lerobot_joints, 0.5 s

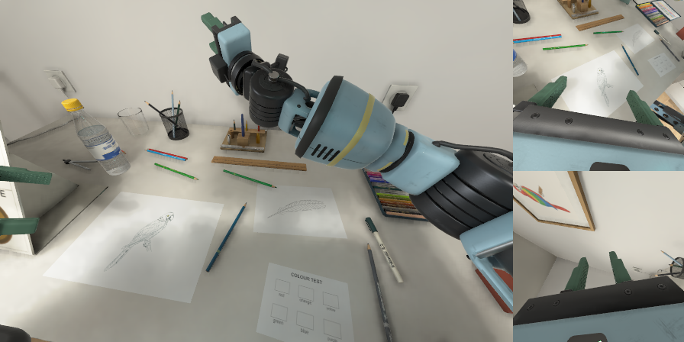R joints 126 5 -76 79 -25 -30 -8, 694 155 334, 69 63 36, 46 0 -89, 40. L joints 27 59 56 133 -69 93 -10, 379 372 157, 50 -58 -65, -72 -69 6, 110. Torso joints 207. Base. Camera 258 10 368, 73 9 -68, 12 -99 0
{"right_j1.pos": 125.7, "right_j2.pos": 5.4, "right_j3.pos": -75.5, "right_j4.pos": 79.4, "right_j5.pos": -24.7, "right_j6.pos": -30.1, "right_j7.pos": -8.4, "right_grip.pos": 36, "left_j1.pos": 27.4, "left_j2.pos": 59.3, "left_j3.pos": 56.0, "left_j4.pos": 133.2, "left_j5.pos": -69.1, "left_j6.pos": 93.0, "left_j7.pos": -10.0, "left_grip.pos": 100, "t1.pos": 206.9, "forward.pos": 0.0, "left.pos": 0.0, "turn_left.pos": 0.0}

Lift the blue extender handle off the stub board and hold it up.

{"right_j1.pos": 136.2, "right_j2.pos": 6.3, "right_j3.pos": -103.6, "right_j4.pos": 85.1, "right_j5.pos": -12.1, "right_j6.pos": -42.8, "right_j7.pos": -36.3, "right_grip.pos": 36, "left_j1.pos": 27.4, "left_j2.pos": 59.4, "left_j3.pos": 56.0, "left_j4.pos": 133.2, "left_j5.pos": -69.1, "left_j6.pos": 93.0, "left_j7.pos": -10.0, "left_grip.pos": 100, "t1.pos": 206.8, "forward.pos": -0.2, "left.pos": 0.2, "turn_left.pos": 0.0}
